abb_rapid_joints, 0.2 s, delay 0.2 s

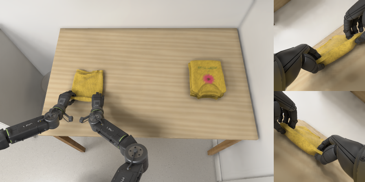R joints 62 26 -95 77 -7 -42 103, 661 -65 819, 44 18 -88, 89 4 45, 6, tips 14 33 102, 17 50 105, 3 52 104, -11 50 102, -23 50 92. L joints 62 25 -94 76 -8 -41 103, 665 62 820, 45 -18 -87, -88 5 -47, 9, tips 13 -30 104, 18 -51 105, 3 -51 104, -11 -48 102, -23 -49 92. Torso joints 721. Base. Camera 221 -361 1952, 40 6 -91, 6 -100 -4
T_ROB_R: MoveAbsJ [62.4,26.2,-94.5,77.2,-6.8,-41.7,102.6], vmax, fine, tool0;
T_ROB_R: g_MoveTo 6.1;
T_ROB_R: Set_thumb [13.7,32.5,102.2];
T_ROB_R: Set_index [17.1,50.4,105.1];
T_ROB_R: Set_middle [3.0,51.9,104.1];
T_ROB_R: Set_ring [-10.9,50.3,102.5];
T_ROB_R: Set_little [-23.5,50.4,91.7];
T_ROB_L: MoveAbsJ [62.0,25.5,-93.9,76.0,-8.2,-41.1,103.0], vmax, fine, tool0;
T_ROB_L: g_MoveTo 8.7;
T_ROB_L: Set_thumb [12.9,-30.0,103.5];
T_ROB_L: Set_index [17.7,-51.1,104.7];
T_ROB_L: Set_middle [3.4,-51.4,104.5];
T_ROB_L: Set_ring [-11.0,-48.0,102.4];
T_ROB_L: Set_little [-23.2,-49.2,91.7];
Set_torso [720.5];
Set_base [0.0,0.0,0.0];

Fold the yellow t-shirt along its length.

T_ROB_R: MoveAbsJ [62.4,26.2,-94.6,77.2,-6.7,-41.6,102.6], vmax, fine, tool0;
T_ROB_R: g_MoveTo 7.9;
T_ROB_R: Set_thumb [13.0,28.7,103.9];
T_ROB_R: Set_index [17.3,46.7,105.0];
T_ROB_R: Set_middle [3.2,51.6,105.1];
T_ROB_R: Set_ring [-10.1,44.9,102.0];
T_ROB_R: Set_little [-23.5,46.9,91.7];
T_ROB_L: MoveAbsJ [62.0,25.4,-93.9,75.9,-8.2,-41.1,103.0], vmax, fine, tool0;
T_ROB_L: g_MoveTo 10.6;
T_ROB_L: Set_thumb [12.7,-27.0,104.8];
T_ROB_L: Set_index [17.6,-49.3,104.7];
T_ROB_L: Set_middle [3.4,-50.0,104.0];
T_ROB_L: Set_ring [-10.9,-46.5,102.3];
T_ROB_L: Set_little [-23.1,-47.6,91.7];
Set_base [0.1,0.0,0.0];
